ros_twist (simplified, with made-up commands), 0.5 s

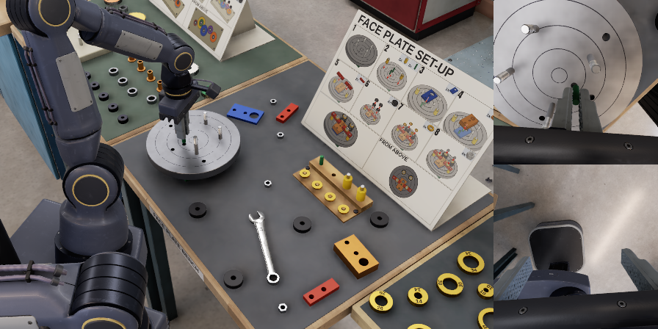R 398 -199 310, 0 0 -100, 0 -100 0, 110. L 113 480 99, 0 0 -100, -4 -100 0, 8. Base. Camera 650 -456 1046, -26 66 -70, 93 36 -1

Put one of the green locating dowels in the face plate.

right_twist: {linear: {x: 0.000, y: 0.000, z: 0.000}, angular: {x: 0.00, y: 0.00, z: 0.00}}
right_gripper: {position: 0.110}
left_twist: {linear: {x: -0.002, y: 0.002, z: -0.011}, angular: {x: 0.00, y: 0.00, z: 0.00}}
left_gripper: {position: 0.000}
cmd_vel: {linear: {x: 0.000, y: 0.000}, angular: {z: 0.000}}
